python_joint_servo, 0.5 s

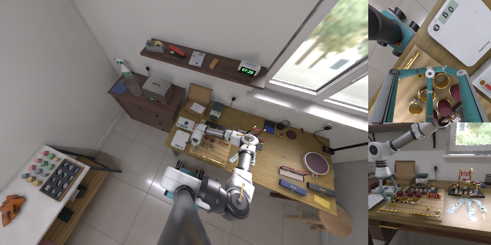R joints 70 15 -111 93 -113 67 -102, 359 48 55, 0 0 -100, 99 15 0, 19, tips 0 -15 198, 14 8 200, -14 8 199. Torso joints 503. Base. Camera 33 20 1256, 39 16 -91, 38 -92 0
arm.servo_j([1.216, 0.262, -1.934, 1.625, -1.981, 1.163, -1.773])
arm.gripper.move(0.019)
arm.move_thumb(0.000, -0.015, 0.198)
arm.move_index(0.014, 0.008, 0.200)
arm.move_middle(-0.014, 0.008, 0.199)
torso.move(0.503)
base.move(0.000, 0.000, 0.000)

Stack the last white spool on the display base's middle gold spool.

arm.servo_j([1.345, 0.412, -1.867, 1.576, -1.804, 1.194, -2.047])
arm.gripper.move(0.004)
arm.move_thumb(0.000, 0.003, 0.191)
arm.move_index(-0.013, -0.009, 0.186)
arm.move_middle(0.013, -0.006, 0.187)
